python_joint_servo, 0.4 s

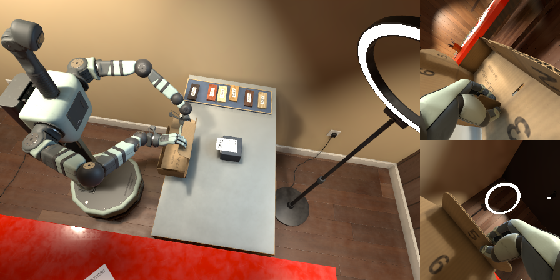R joints 106 26 60 108 8 70 -57, 625 -37 1094, 75 8 -66, 65 8 76, 2, tips 13 34 104, 17 48 105, 3 48 106, -11 47 103. L joints 95 19 43 59 8 -42 -101, 588 97 873, 2 -4 -100, -11 99 -4, 16, tips 13 -30 103, 18 -56 104, 4 -60 104, -10 -56 102. Torso joints 770. Base. Camera 756 -631 2179, -1 50 -86, 99 14 7
right.servo_j([1.856, 0.454, 1.054, 1.882, 0.135, 1.215, -0.986])
right.gripper.move(0.002)
right.move_thumb(0.013, 0.034, 0.104)
right.move_index(0.017, 0.048, 0.105)
right.move_middle(0.003, 0.048, 0.106)
right.move_ring(-0.011, 0.047, 0.103)
left.servo_j([1.656, 0.334, 0.755, 1.032, 0.132, -0.729, -1.767])
left.gripper.move(0.016)
left.move_thumb(0.013, -0.030, 0.103)
left.move_index(0.018, -0.056, 0.104)
left.move_middle(0.004, -0.060, 0.104)
left.move_ring(-0.010, -0.056, 0.102)
torso.move(0.770)
base.move(0.000, 0.000, 0.000)

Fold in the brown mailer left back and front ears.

right.servo_j([1.852, 0.453, 1.059, 1.872, 0.139, 1.207, -0.986])
right.gripper.move(0.018)
right.move_thumb(0.013, 0.024, 0.105)
right.move_index(0.017, 0.058, 0.105)
right.move_middle(0.003, 0.056, 0.106)
right.move_ring(-0.011, 0.056, 0.102)
left.servo_j([1.624, 0.318, 0.745, 0.999, 0.132, -0.735, -1.775])
left.gripper.move(0.020)
left.move_thumb(0.013, -0.028, 0.104)
left.move_index(0.018, -0.058, 0.105)
left.move_middle(0.004, -0.062, 0.105)
left.move_ring(-0.011, -0.057, 0.102)
torso.move(0.769)
